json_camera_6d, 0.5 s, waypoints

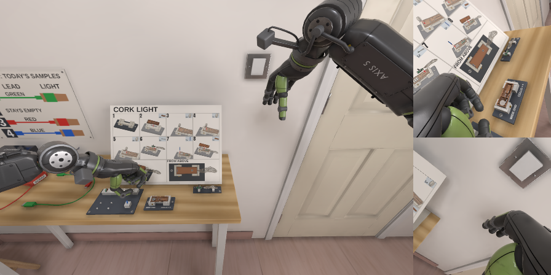R 194 -86 464, 0 86 52, -2 -52 86, 96, tips 15 -12 123, 21 106 124, 4 106 125, -13 107 122, -28 104 102. L -223 168 508, 17 87 47, -67 45 -59, 5, tips 18 -32 106, 18 -60 108, 6 -43 73, -10 -40 65, -21 -39 58. Base. Camera 1275, 0 -86 -52
{"right": {"position": [0.194, -0.086, 0.464], "rotation": [-1.000, 0.009, -0.016, -0.019, -0.516, 0.857], "gripper": 0.096, "thumb": [0.015, -0.012, 0.123], "index": [0.021, 0.106, 0.124], "middle": [0.004, 0.106, 0.125], "ring": [-0.013, 0.107, 0.122], "little": [-0.028, 0.104, 0.102]}, "left": {"position": [-0.223, 0.168, 0.508], "rotation": [0.725, 0.211, -0.656, -0.667, 0.451, -0.592], "gripper": 0.005, "thumb": [0.018, -0.032, 0.106], "index": [0.018, -0.060, 0.108], "middle": [0.006, -0.043, 0.073], "ring": [-0.010, -0.040, 0.065], "little": [-0.021, -0.039, 0.058]}, "base": [0.000, 0.000, 0.000]}

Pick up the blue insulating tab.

{"right": {"position": [0.194, -0.086, 0.464], "rotation": [-1.000, 0.010, -0.016, -0.019, -0.515, 0.857], "gripper": 0.096, "thumb": [0.015, -0.012, 0.123], "index": [0.021, 0.106, 0.124], "middle": [0.004, 0.106, 0.125], "ring": [-0.013, 0.107, 0.122], "little": [-0.028, 0.104, 0.102]}, "left": {"position": [-0.257, 0.190, 0.515], "rotation": [0.200, 0.481, -0.854, -0.970, 0.221, -0.102], "gripper": 0.004, "thumb": [0.018, -0.033, 0.106], "index": [0.018, -0.061, 0.108], "middle": [0.006, -0.043, 0.074], "ring": [-0.010, -0.041, 0.066], "little": [-0.021, -0.039, 0.059]}, "base": [0.000, 0.000, 0.000]}
